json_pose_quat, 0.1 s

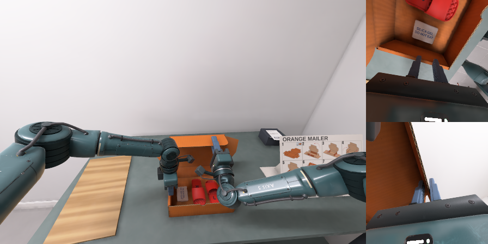R 569 -116 260, 96 9 28, -28 -4 96, 14. L 468 60 92, 1 2 -100, -98 -18 -1, 30. Base. Head 1 30. Camera 118 2 606, 87 2 -50, 2 -100 0
{"right": {"position": [0.569, -0.116, 0.260], "rotation": [0.535, 0.406, 0.440, 0.596], "gripper": 0.014}, "left": {"position": [0.468, 0.060, 0.092], "rotation": [0.009, -0.769, 0.639, 0.004], "gripper": 0.030}, "base": [0.000, 0.000, 0.000], "head": [0.020, 0.519]}

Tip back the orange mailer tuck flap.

{"right": {"position": [0.572, -0.117, 0.259], "rotation": [0.549, 0.392, 0.422, 0.605], "gripper": 0.012}, "left": {"position": [0.468, 0.060, 0.086], "rotation": [0.009, -0.769, 0.639, 0.002]}}
